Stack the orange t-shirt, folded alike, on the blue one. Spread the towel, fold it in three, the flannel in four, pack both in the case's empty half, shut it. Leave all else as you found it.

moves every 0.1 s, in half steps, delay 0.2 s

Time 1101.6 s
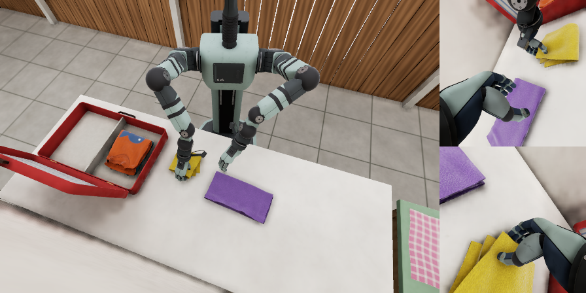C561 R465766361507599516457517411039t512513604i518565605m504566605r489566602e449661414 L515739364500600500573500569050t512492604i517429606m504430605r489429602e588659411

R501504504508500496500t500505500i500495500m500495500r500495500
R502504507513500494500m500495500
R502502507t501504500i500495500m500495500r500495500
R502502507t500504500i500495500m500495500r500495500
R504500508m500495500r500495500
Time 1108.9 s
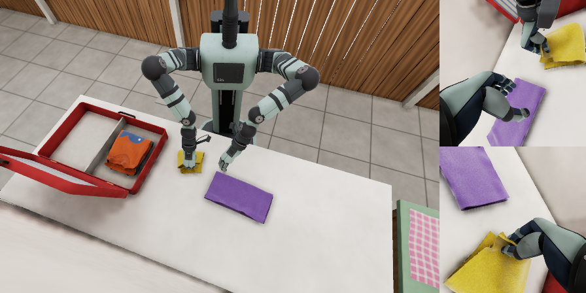C561 R474759368502599516487516402002t512527605i518542605m502541606r489539602e447654418 L515739364500600500573500569050t512492604i517429606m504430605r489429602e588659411

R499518496
R501512498503500499500
R500506500503500499500
hold
hold
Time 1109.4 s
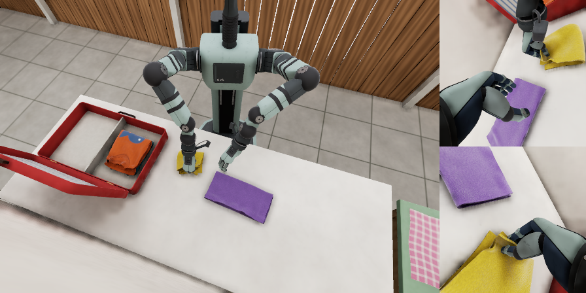C561 R474763366503598520487520403002t512527605i518542605m502541606r489539602e448657416 L515739364500600500573500569050t512492604i517429606m504430605r489429602e588659411

R501502503
Rm502492496r500499500
R501502498t502515495i500497498m501501499r499508502
R499500496497500501500t501493499i501520502m501519501r498525502
R498500493496500501500t501478499i500528501m501531500r498533500
R498500493496500501500t500474499i499530499m502527499r501529499
R498500493i499521498r502516498
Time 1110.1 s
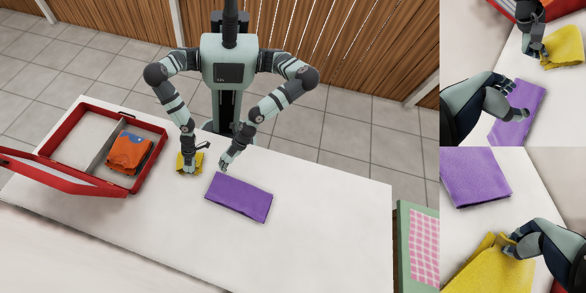C561 R473763365503598520487520403012t513526605i519550607m502551607r488553605e448657416 L515739364500600500573500569050t512492604i517429606m504430605r489429602e588659411

R500500494497500501500t500491499i500510498m501509498r502507498
R500500494496500501500t500498500m500504499
R498500493
R498500493496500501500m500501500
R498500493
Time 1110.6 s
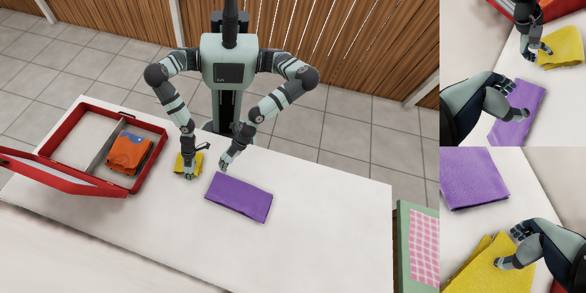C561 R473763363502599517487517402060t513503604i518576605m503575605r490576602e448658416 L515739364500600500573500569050t512492604i517429606m504430605r489429602e588659411

R500500494496500501500
R498500493
R497498489496500501500
R496496482494500500500
R497492478491500501500
